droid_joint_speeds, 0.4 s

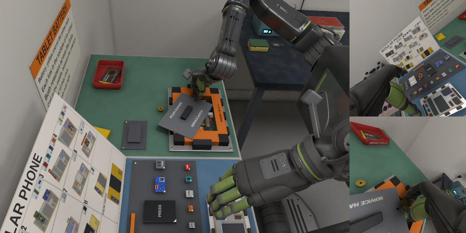R joints 117 32 -122 116 88 -98 152, 420 -213 40, -1 1 -100, 25 -97 -1, 9, tips 17 34 124, 24 62 126, 5 53 122, -10 41 60, -21 40 54. L joints 114 70 -73 118 88 -96 47, 408 296 248, 0 0 -100, -100 0 0, 96, tips 15 12 123, 21 -106 124, 4 -106 125, -13 -107 122, -28 -104 102. Torso joints 336. Base. Camera 575 534 710, -7 -68 -73, -100 3 7

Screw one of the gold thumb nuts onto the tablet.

[0.13, 0.67, -0.09, 0.64, -1.03, 0.74, -1.64, 1.00, -0.004, 0.002, 0.001, 0.000, -0.002, -0.002, 0.000, 0.002, 0.002, 0.001, 0.002, -0.007, -0.002, 0.001, -0.006, 0.00, 0.00, 0.00, 0.00, 0.00, 0.00, -0.01, 0.00, 0.000, 0.000, 0.000, 0.000, 0.000, 0.000, 0.000, 0.000, 0.000, 0.000, 0.000, 0.000, 0.000, 0.000, 0.000, -0.001, 0.000, 0.000, -0.002]
